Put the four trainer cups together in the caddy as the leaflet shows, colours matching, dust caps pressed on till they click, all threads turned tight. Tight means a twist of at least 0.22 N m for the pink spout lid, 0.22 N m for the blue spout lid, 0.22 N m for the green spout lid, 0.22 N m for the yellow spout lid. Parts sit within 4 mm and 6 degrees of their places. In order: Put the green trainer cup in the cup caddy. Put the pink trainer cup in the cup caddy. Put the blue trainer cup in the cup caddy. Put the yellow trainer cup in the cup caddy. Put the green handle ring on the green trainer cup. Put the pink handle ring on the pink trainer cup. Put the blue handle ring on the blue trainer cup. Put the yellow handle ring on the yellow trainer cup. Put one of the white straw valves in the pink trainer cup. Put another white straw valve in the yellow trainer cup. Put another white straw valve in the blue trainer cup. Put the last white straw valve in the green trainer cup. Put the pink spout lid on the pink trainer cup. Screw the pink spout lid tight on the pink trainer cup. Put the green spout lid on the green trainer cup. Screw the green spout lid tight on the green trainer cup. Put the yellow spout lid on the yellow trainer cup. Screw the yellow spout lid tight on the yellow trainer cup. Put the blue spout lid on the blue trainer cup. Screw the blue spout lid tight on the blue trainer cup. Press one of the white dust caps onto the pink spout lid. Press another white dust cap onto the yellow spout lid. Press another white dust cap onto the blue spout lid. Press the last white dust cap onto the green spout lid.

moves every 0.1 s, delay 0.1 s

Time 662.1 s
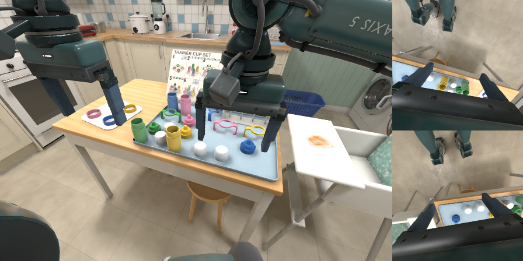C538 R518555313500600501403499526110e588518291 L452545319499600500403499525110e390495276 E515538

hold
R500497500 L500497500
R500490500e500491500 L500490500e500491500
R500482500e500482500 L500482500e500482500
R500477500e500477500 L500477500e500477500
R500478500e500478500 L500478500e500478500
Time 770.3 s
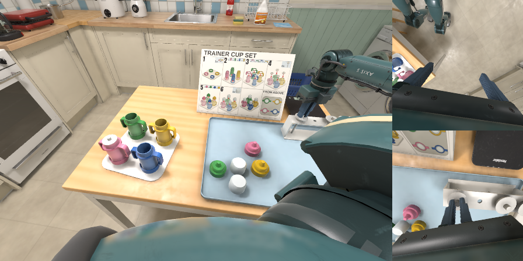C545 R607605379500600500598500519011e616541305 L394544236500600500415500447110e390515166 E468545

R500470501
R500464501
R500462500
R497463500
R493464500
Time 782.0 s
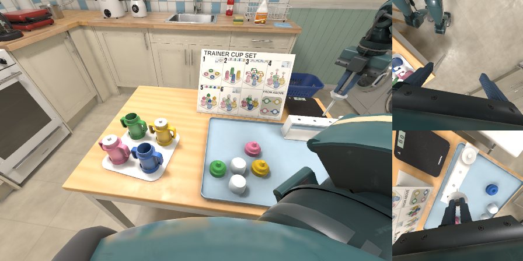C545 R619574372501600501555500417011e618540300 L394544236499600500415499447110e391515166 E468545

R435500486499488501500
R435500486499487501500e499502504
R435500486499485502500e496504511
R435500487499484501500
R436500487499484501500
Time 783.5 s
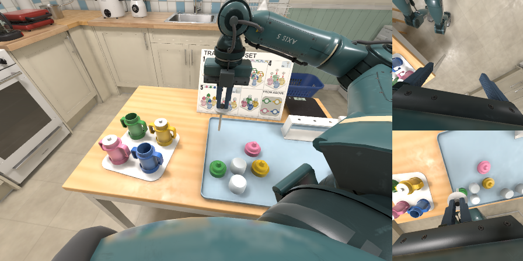C545 R513573350500600500600500491011e584539337 L394544236499600500415499447110e390515166 E468545

R437500487500485500500
R436500487500486501500e441490519
R437500488500487501500e441486513
R437499488500488501500e440489508
R437503488500489501500e440495503
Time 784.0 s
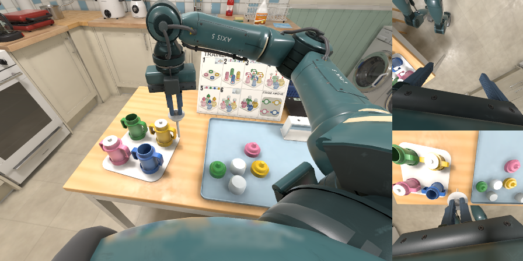C545 R483574344501600500599499514011e559536346 L394545236499600500415499447110e390516166 E468545

R439507488501491501500
R451514491501494501500
R467524494
R484534498
R494542500
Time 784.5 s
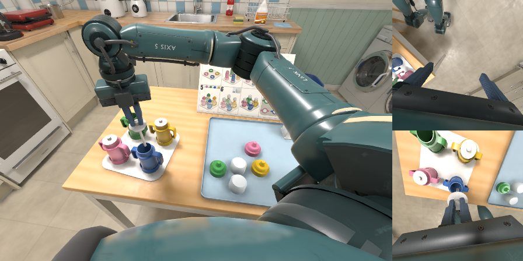C545 R458580338500600500597500526011e532536345 L394543236500600500415500447110e391515166 E468545

R499539500
R501528500
R501516500
hold
R500502500
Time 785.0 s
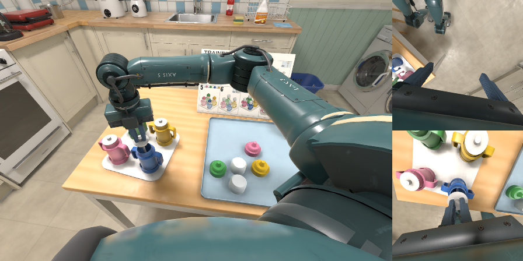C545 R457595338500600500597500526011e532544345 L394543236500600500415500447110e390515166 E468545

hold
hold
hold
R500505500
R500512500
R500516500
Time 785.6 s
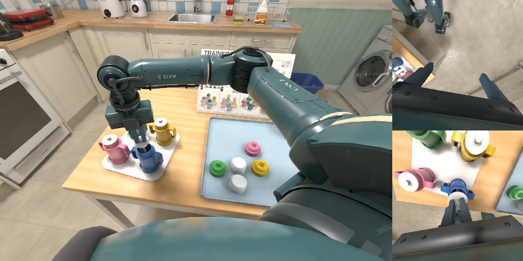C545 R457597338500600500597500525011e532545345 L394543236500600500415500447110e390515166 E468545

R500516500
R500514500
R501511500
R501506500
hold
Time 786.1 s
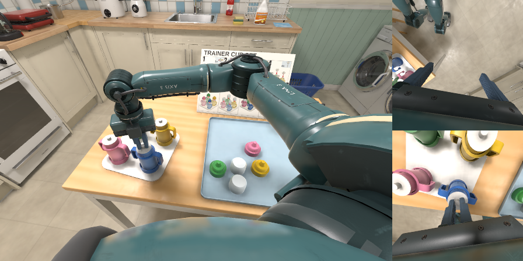C545 R457604338500600500597500526012e532548345 L394543236500600500415500447110e391515166 E468545

R500501500
hold
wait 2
R500500500500499500518
hold
hold
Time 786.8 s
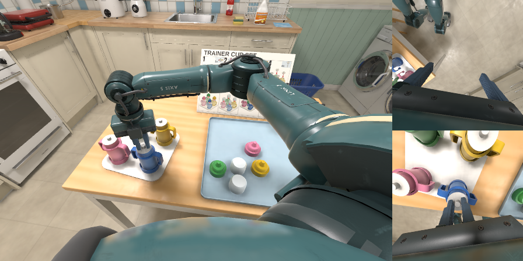C545 R457605338500600500596500526022e532549345 L394543236500600500415500447110e391515166 E468545

hold
hold
hold
R500493500
R502485500
R513477502500502500500
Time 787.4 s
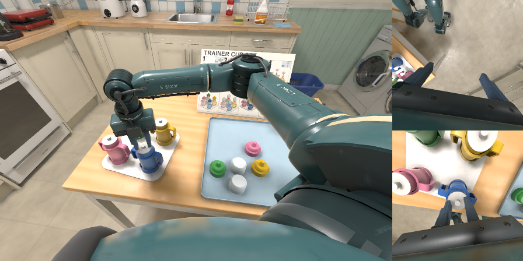C545 R457602338500600500596500526030e532547345 L394543236500600500415500447110e391515166 E468545

R528476505499504499500
R545480509499508500500
R558488510500512500500
R564494511500515500500
R564497511499518499500
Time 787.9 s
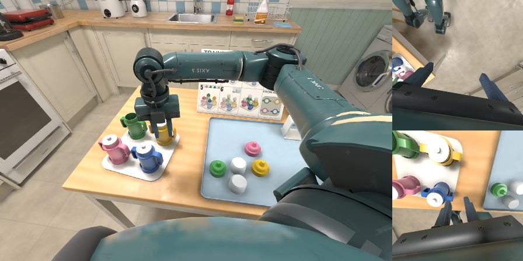C545 R478593342499600500599501513030e550544347 L394543236500600500415500447110e390515166 E468545

R565498511499520499500
R565498511500521499500e562495479
R566499511500523499500
R564499511499524500500
R564499512499525500500
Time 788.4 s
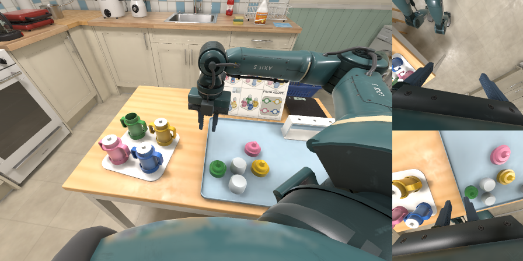C545 R513592348500600500596500474030e584542337 L394543236500600500415500447110e390515166 E468545

R564498512500525499500
R565498511500526499500
R565499511500526499500
R565499512500527499500
R563498512500527499500
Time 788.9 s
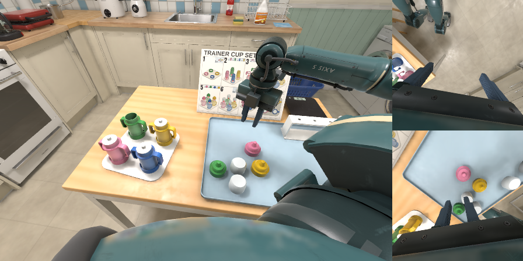C545 R548591354500600500574500432030e609541315 L394543236500600500415500447110e390515166 E468545

R564498512500527499500
R565498513500527500500e516499468
R565499513500526500500e512501473
R565499512500525499500e508501478
R564499512500524499500e506500483
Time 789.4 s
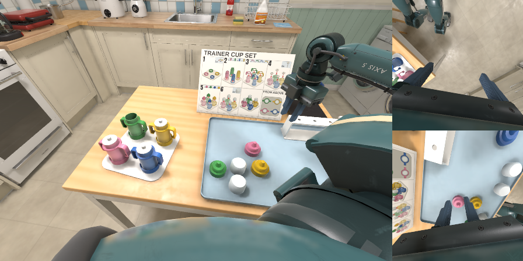C545 R586590361499600500528500404030e620540294 L394544236500600500415500447110e390515166 E468545

R565498512500524499500e503499490
R564498512500522499500e502500494
R565498512500521499500
R564498513501520499500
R564499513501518499500
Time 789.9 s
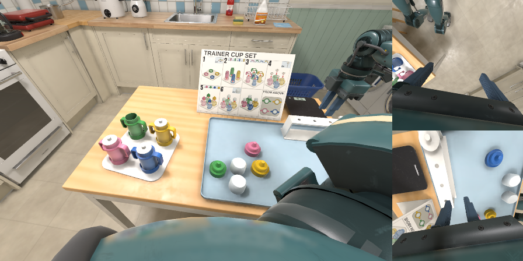C545 R617590367499600499491499400030e621540292 L394544236500600500415500447110e390515166 E468545

R563501513501516499500
R559504513500513498500
R549511511500509498500
R538519509500505499500
R522522506
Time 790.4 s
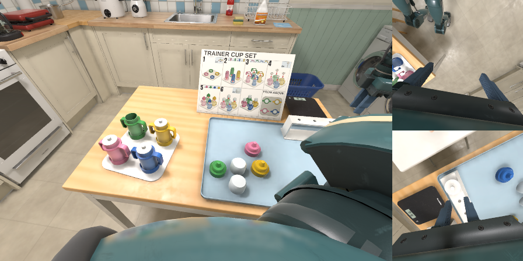C545 R649594372499600500466499406030e615540306 L394544236500600500415500447110e390515166 E468545

R508519503
R501512501
hold
hold
hold
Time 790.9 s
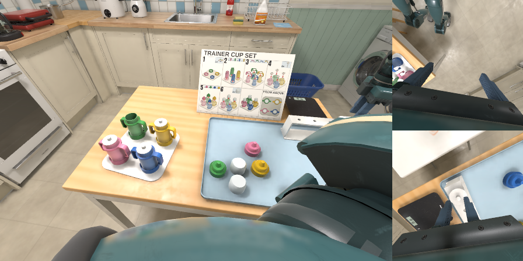C545 R651600373499600500466499406030e614541308 L394544236500600500415500447110e390515166 E468545

hold
R499507500
R499513499
R499515499
R500513500
R500508500
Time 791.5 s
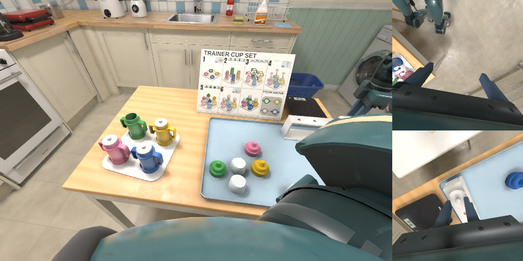C545 R651605373500600500466500406030e614541308 L394544236500600500415500447110e390515166 E468545

R500503500
hold
hold
hold
R500501500500500500470
hold
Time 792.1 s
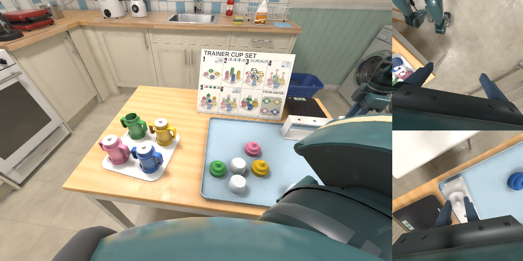C545 R651606373499600500466500406025e614541308 L394544236500600500415500447110e390515166 E468545

R500500500
hold
hold
hold
R500496500
R500488500
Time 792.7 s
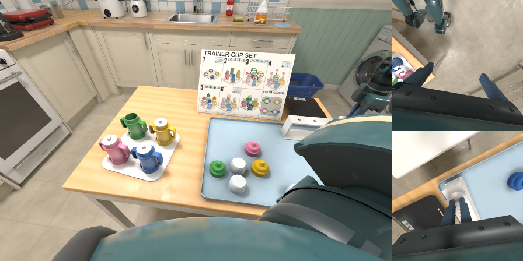C545 R651606373500600500466500406012e614541308 L394544236500600500415500447110e390515166 E468545

R500478500
R500468500
R500463501
R500461501500500499500
R496463500
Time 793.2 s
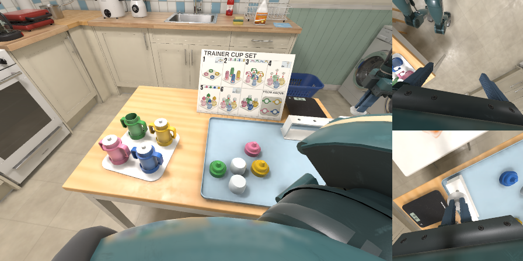C545 R651591373499600500466500406012e614540307 L394544236499600500415499447110e390515166 E468545

R489464499e502500498
R475469498500498500500e506501491
R456478497500495501500e510502482
R442487496500493501500e511501480
R434493495499491501500e508503483
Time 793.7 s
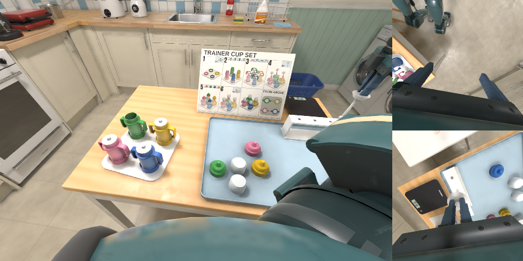C545 R638575372501600501470501404012e616539303 L394543236499600500415499447110e391514166 E468545

R431497494499489501500e504502491
R429498494499488501500e502502497
R431498494499487502500e498501504
R430498494499486502500
R431498494499485501500
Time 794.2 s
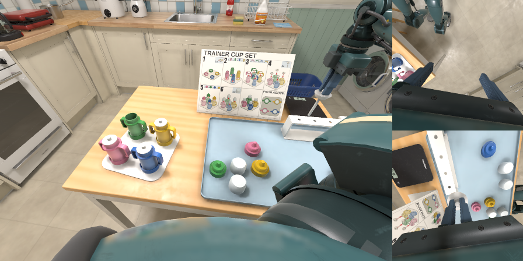C545 R598572369500600501493501400012e618541300 L394543236499600500415499447110e390515166 E468545

R431498495499484501500
R430498495499484501500
R431497494499484501500
R431497494499483500500
R432498495500483500500
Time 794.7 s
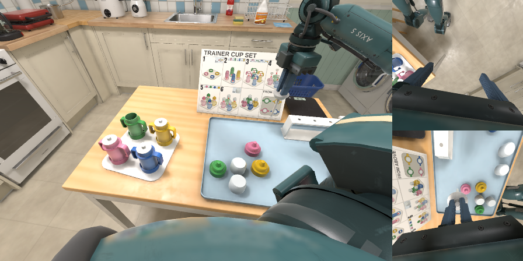C545 R562570366501600500523500403012e610540314 L394543236499600500415499447110e390515166 E468545

R431498495500482501500e469498537
R433497495499483501500e465495535
R433497495500483501500
R432497495500483500500
R434497495500483500500
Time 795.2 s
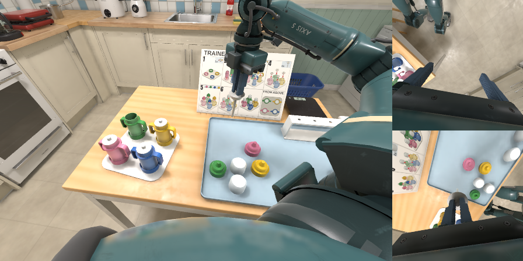C545 R529569364500600500550500413012e595538330 L394544236499600500415499447110e390515166 E468545

R433497496500483501500
R434497496500484501500e448487522
R432497495500485501500e444483518
R433496496501486501500e443486513
R432497495500485500500e439484508
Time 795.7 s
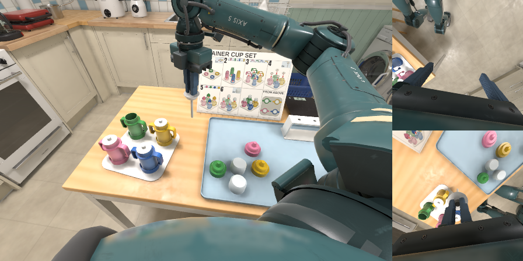C545 R489567361500600500575500434012e560532345 L394544236499600500415499447110e390515166 E468545

R433497496501486500500e440484502
R433496497501488501500
R434497497501489501500
R433498497501489501500
R436502497501491501500
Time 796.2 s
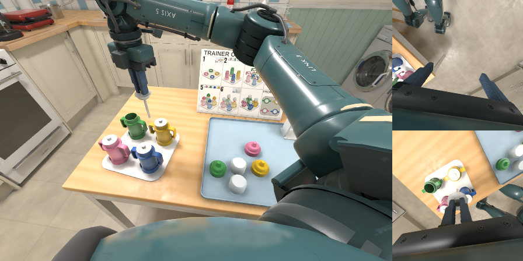C545 R454566358501600500588499453012e525527342 L394544236499600500415499447110e391515166 E468545

R441508497501493501500
R456514498501496501500
R475516500
R490513502
R498507502
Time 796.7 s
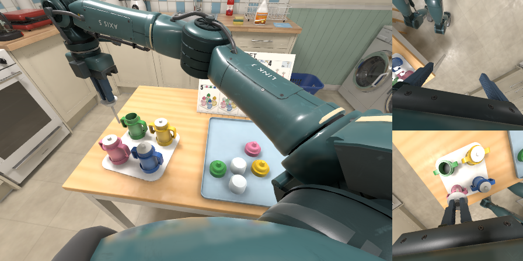C545 R434572357500600500591500459012e504529333 L394544236499600500415499447110e391515166 E468545

hold
hold
R500500500
B502503497
B505508490
B508515482
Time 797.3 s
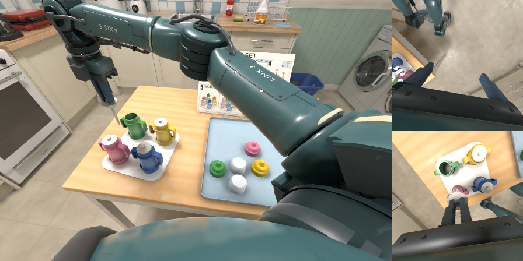C545 R433573357500600500591500459012e504529333 L394543236499600500415499447110e390515166 E468545

B511521475
B515526469
B518529464
B519532461
B520534459
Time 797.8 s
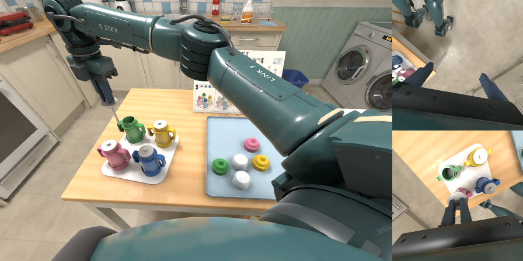C545 R433573357500600500591500459012e504529333 L394544236499600500415499447110e390515166 E468545

B521535457
B520534458
B519532460
B517529464
B515526468
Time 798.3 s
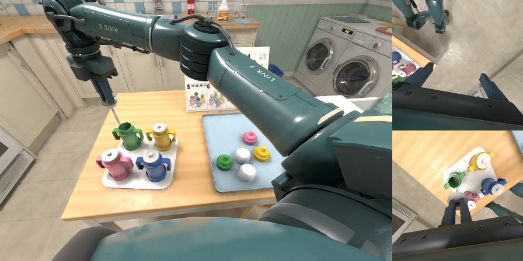C545 R434573357500600500591500459012e504529333 L394544236500600500415500447110e388515167 E468545

B512521474
B509515482
B505509489
hold
hold
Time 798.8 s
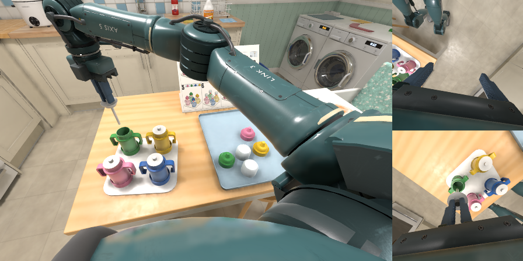C545 R434573357500600500591500459012e504529333 L394544236500600500415500447110e391515166 E468545

R501505498 B500500500
R500513498
R499526499
R500536499
R501542499
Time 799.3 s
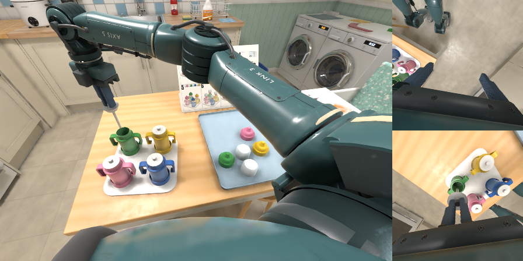C545 R433578356500600500591500459012e505532334 L394544236500600500415500447110e391515166 E468545

R500540500
R500531500
R500517500
R500507500
R500503500
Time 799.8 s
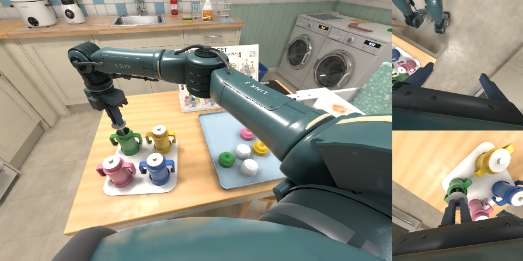C545 R433596356500600500591500459012e506541335 L394544236500600500415500447110e390515166 E468545

hold
hold
hold
R500506501
R501512501
R501515501
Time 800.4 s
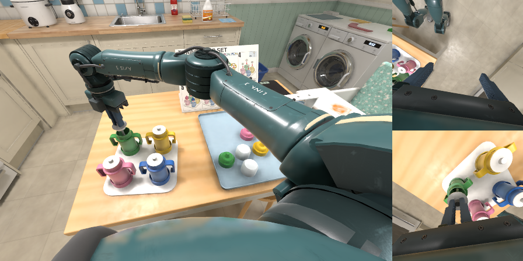C545 R433598357500600500591500459012e506543335 L394544236500600500415500447110e390515166 E468545

R500515501
R500514500
R500512500
R500506500
hold
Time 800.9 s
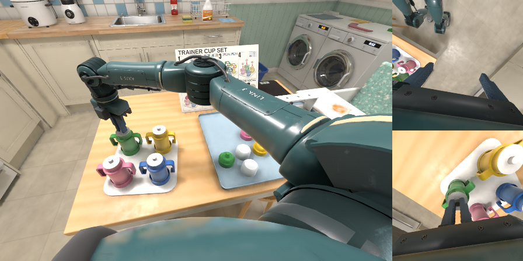C545 R434605357500600500591500459012e506546335 L394544236500600500415500447110e390515166 E468545

hold
R500502500500500500518
hold
hold
hold
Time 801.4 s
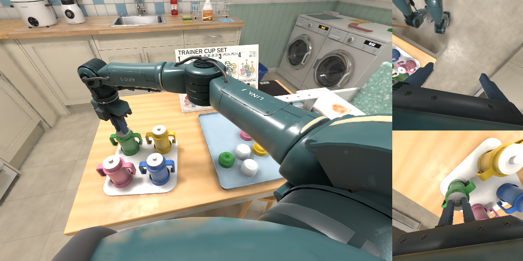C545 R434605357500600500591500459029e506546335 L394544236500600500415500447110e390515166 E468545

hold
hold
R500493500500500500540
R502484500500500500540
R510473502500499500540
R522468504500498500533
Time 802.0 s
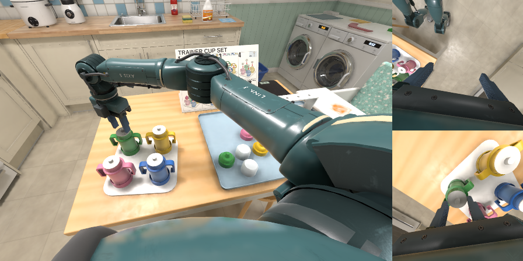C545 R434601357500600500591500459048e506544336 L394544236500600500415500447110e391515166 E468545

R541474506499494500500
R556484508499490499500
R564494510499486499500
R565501510499484500500
R567507510499482500500
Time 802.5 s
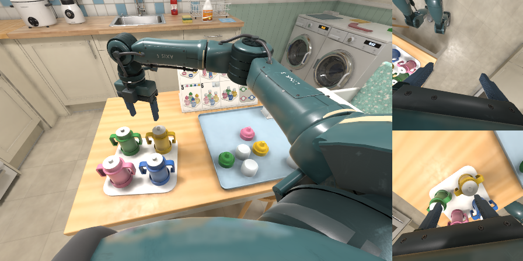C545 R463591362500600500598501478077e537539346 L394544236500600500415500447110e390515166 E468545

R567509510499480500500
R565509510499480499500
R565509510499479499500
R566510510499478500500
R565509509500479500500
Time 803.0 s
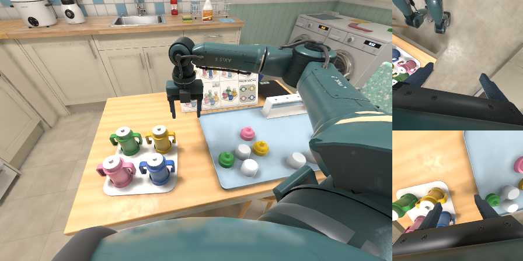C545 R499596367500600500599500516077e570542343 L394544236500600500415500447110e390515166 E468545

R564508510500480500500
R564509510499480500500
R565509510499481500500
R564509510500483500500
R563511510500485500500
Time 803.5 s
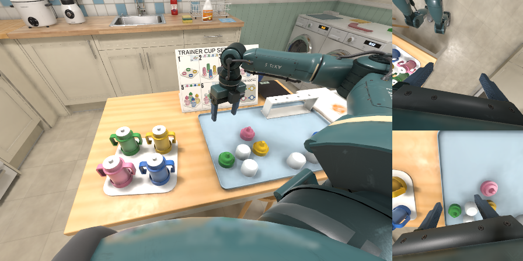C545 R530600372499600500589501546077e591543333 L394544236500600500415500447110e390515166 E468545

R562515510500487499500
R551522508500491499500
R538527506500495500500
R521525503
R507518501
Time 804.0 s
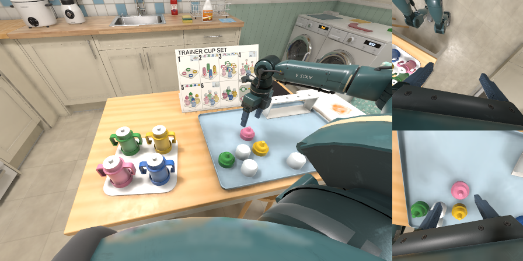C545 R557612376500600499579501561077e605544320 L394544236500600500415500447110e390515166 E468545

R500510500
R499504500
hold
hold
hold
R500507501
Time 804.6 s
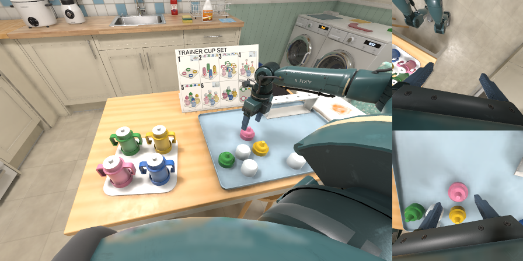C545 R557615376500600499579500561077e605544321 L394544236500600500415500447110e390515166 E468545

R500516503501500500500
R501529502
R501536501
R500531500e494503507
R500521499
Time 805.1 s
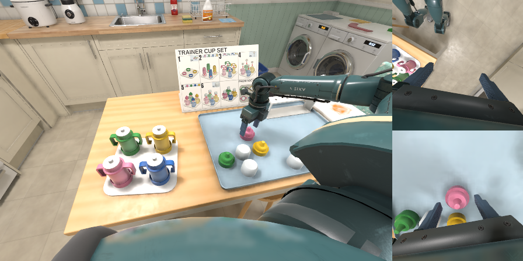C545 R557626377500600500579500561077e603546322 L394544236500600500415500447110e390515166 E468545

R500510500
hold
hold
R500500500
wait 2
R500500500500500500460
R500500500500500500460
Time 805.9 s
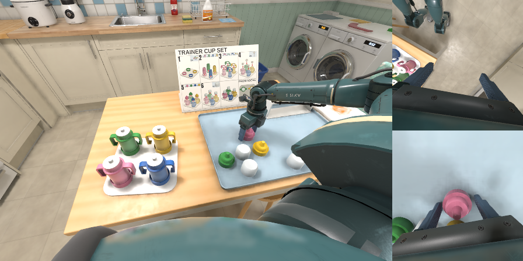C545 R557631377500600500579500561077e602547324 L394544236500600500415500447110e390515166 E468545

R500500500500500500460
R500500500500500500460
R500500500500500500490
R500500500500500500490
R500496500500500500490
R500488500
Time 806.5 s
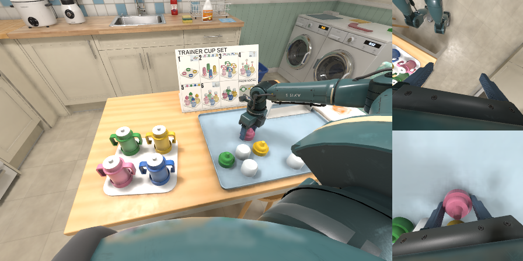C545 R557631377500600500579500561060e602547324 L394544236500600500415500447110e390515166 E468545

R495476498500498500500
R487463495500496500500
R475457490500489500500
R461459484499479500500
R450467479499467500500
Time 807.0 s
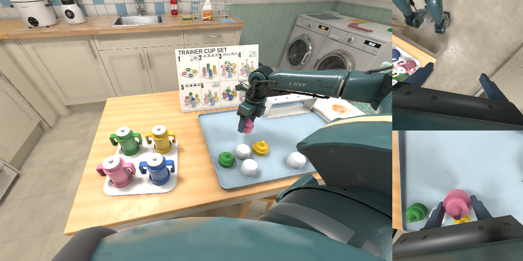C545 R547613373500600501568500573060e602544323 L394544236499600500415499447110e390515166 E468545

R444474476499457500500
R444482476500452500500e474497523
R445487477500449500500e470497524
R448490477499448500500e468498523
R449492478499447501500e464499522
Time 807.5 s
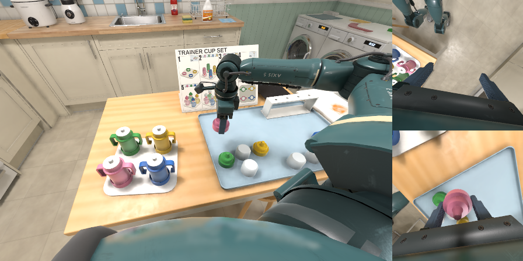C545 R520603361501600501495499600060e592543332 L394544236499600500415499447110e390515166 E468545

R451492480499447501500e464497520
R453493480500447501500
R454493480500447501500
R454492481500447501500
R453492480499446500500
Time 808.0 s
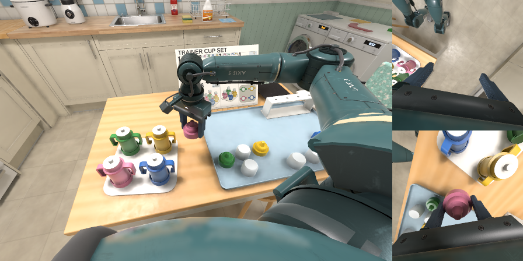C545 R492599349500600500410500543060e567542344 L394544236499600500415499447110e390515166 E468545

R453492480500446500500
R452492480500447501500e453496507
R451492480500448501500e451495503
R448492478499447501500e448495499
R445491477500447501500e442495494
